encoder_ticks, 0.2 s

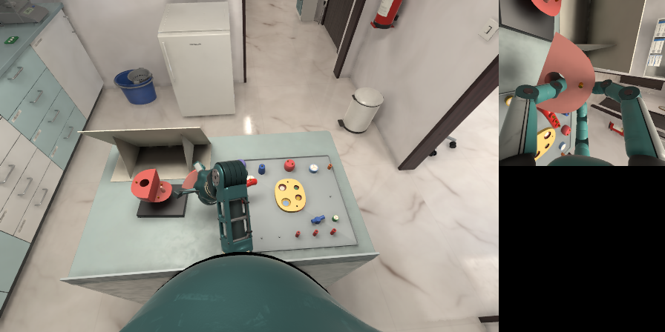R joints -2 10 118 28 -112 27, 534 92 1087, 77 20 -60, 62 -44 65, 36, tips 0 -33 153, 20 11 150, -20 12 150. Torso joints 837. Base. Head -5 54. Camera 103 -6 1722, 58 -5 -81, -9 -100 0
2021,2157,3389,2363,778,2353,36,0,-33,153,20,11,150,-20,12,150,837,0,0,2048,1992,2668

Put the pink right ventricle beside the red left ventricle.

2021,2198,3322,2497,810,2549,21,0,-1,137,11,-9,142,-8,-9,140,837,0,0,2048,1994,2668
